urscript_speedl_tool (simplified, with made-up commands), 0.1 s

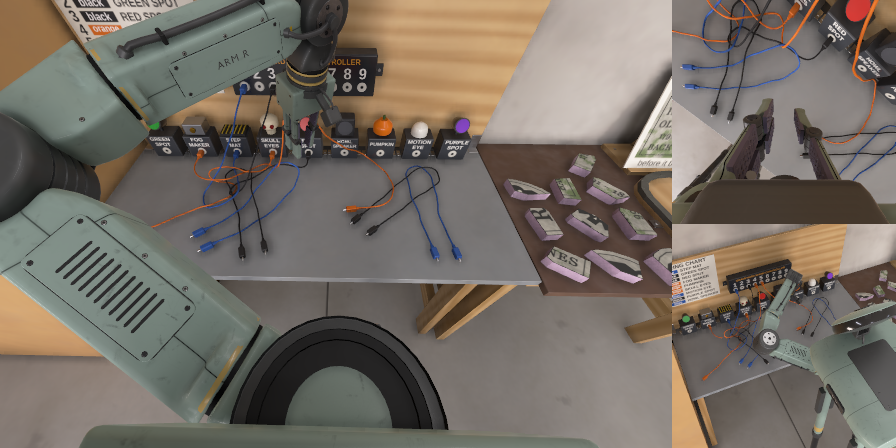R -72 329 463, -17 96 20, 78 1 63, 26. Base. Head 1 53. Camera 537, 0 80 60, 100 0 0

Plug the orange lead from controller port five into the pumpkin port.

speedl(in_tool([-0.111, 0.055, 0.066, 0.42, -0.04, -1.59]), a=5)
rq_move(199)
set_base([0.000, 0.000, 0.00])
set_head([0.00, 0.00])
